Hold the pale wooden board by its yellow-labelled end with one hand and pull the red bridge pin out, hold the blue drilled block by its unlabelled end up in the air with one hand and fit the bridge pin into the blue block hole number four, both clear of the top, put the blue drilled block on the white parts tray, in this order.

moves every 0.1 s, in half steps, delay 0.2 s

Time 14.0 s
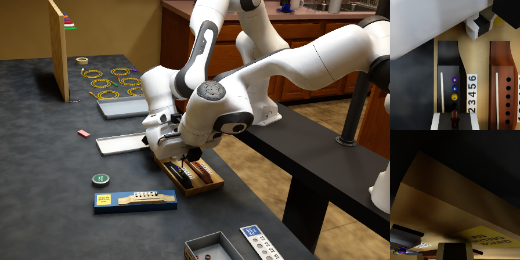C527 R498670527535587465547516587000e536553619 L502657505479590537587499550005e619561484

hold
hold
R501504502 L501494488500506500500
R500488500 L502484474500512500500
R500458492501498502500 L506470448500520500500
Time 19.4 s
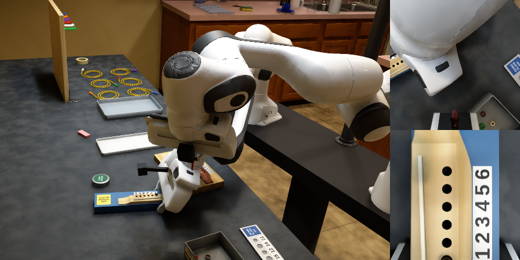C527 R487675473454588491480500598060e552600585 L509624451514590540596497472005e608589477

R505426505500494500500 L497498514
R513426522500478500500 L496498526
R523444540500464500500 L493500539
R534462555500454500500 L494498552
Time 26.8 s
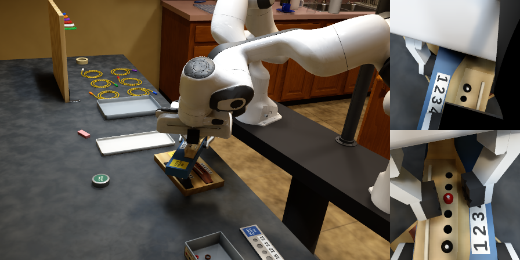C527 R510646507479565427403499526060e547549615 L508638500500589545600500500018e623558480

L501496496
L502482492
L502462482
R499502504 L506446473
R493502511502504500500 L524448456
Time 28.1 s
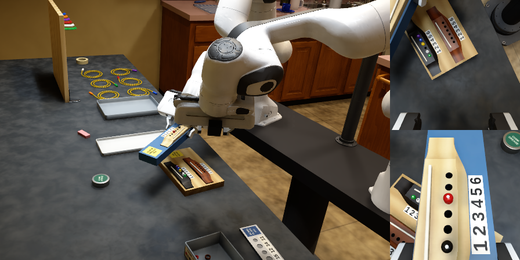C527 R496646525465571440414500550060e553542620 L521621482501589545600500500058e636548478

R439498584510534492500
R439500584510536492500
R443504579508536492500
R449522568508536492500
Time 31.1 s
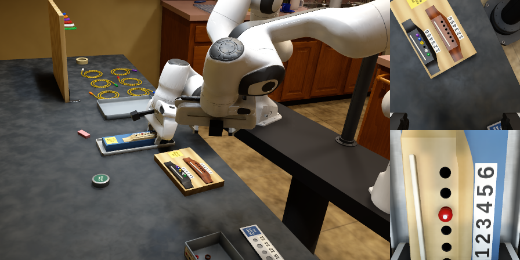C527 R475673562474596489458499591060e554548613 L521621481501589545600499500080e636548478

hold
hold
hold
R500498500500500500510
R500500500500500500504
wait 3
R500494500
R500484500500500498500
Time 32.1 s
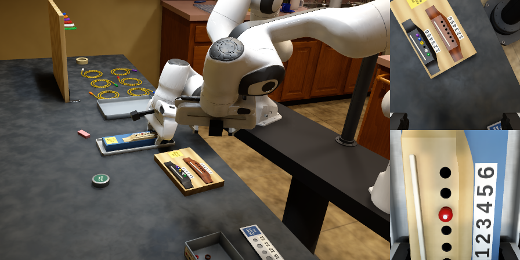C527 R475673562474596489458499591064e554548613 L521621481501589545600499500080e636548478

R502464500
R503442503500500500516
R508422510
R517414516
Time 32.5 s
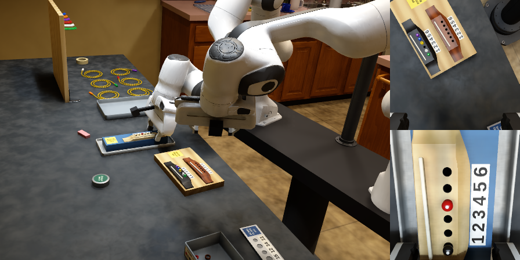C527 R475668562475596489458499591064e556545615 L521621481501589545600499500080e636548478

R523416524
R525420524
R521438523500500498500
R515462516
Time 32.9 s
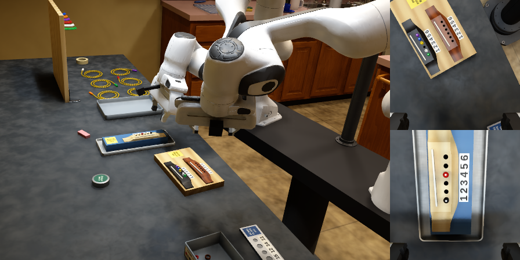C527 R479649566474596488458500591080e563535628 L521621481501589545600499500080e636548478

R508482508
hold
R500498502
hold
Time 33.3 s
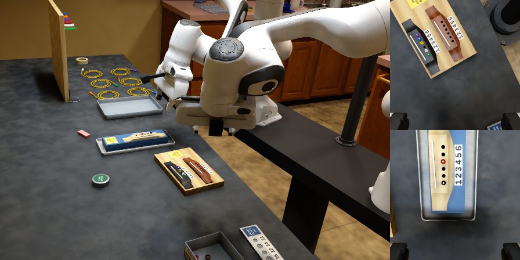C527 R482642569475596489458500591080e564530641 L521621481501589545600499500080e636548478

hold
hold
hold
hold
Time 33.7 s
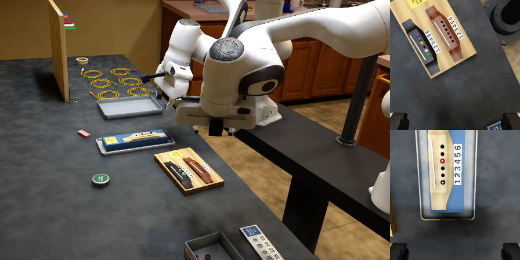C527 R482642569475596489458500591080e564530642 L521621481501589545600499500080e636548478

hold
hold
hold
hold
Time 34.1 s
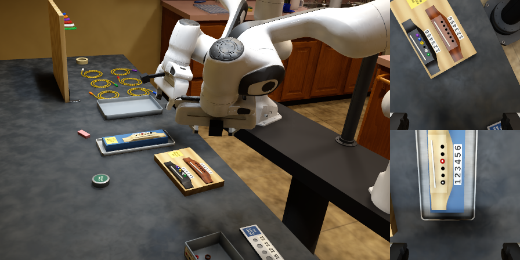C527 R482642569475596489458500591080e564530642 L521621481501589545600499500080e636548478

done
